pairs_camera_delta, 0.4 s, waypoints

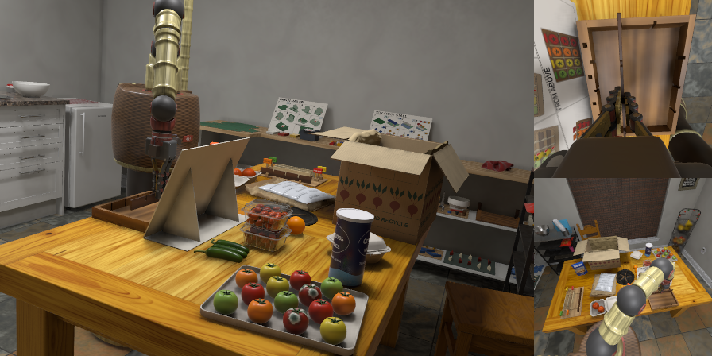R -359 48 1589, -11 97 22, -90 -19 38, 4. Base. Camera 1302, 11 -97 -22

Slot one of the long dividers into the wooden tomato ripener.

position x=-3 y=+12 z=+0 grip=-4 | base forward=+0 left=+0 turn_left=+0.0
